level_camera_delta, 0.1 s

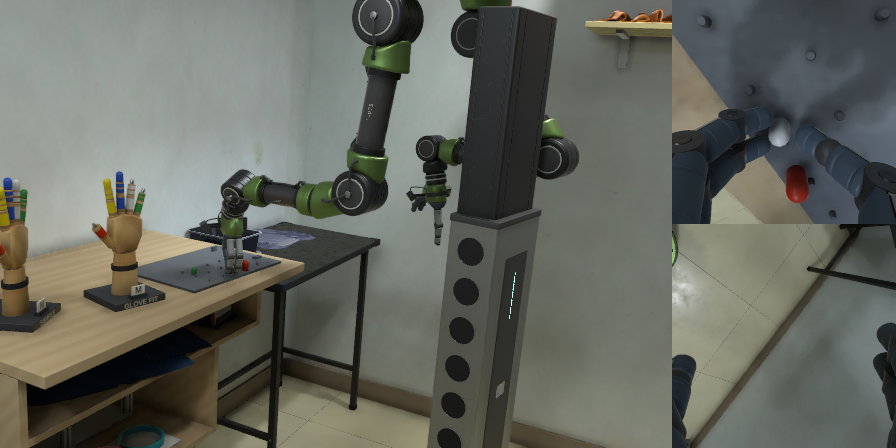R 299 419 1942, -4 87 49, -34 -48 81, 126, tips 0 -75 146, 12 74 147, -12 74 147. L -250 524 1731, 1 100 0, -41 1 91, 17, tips 0 17 145, 12 -16 147, -12 -17 147. Base. Camera 552, 1 22 98, 100 -7 0

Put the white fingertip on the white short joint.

R500500500i500500500m500500500 L500502500500500500491t500495500i500505500m500505500 B500500500
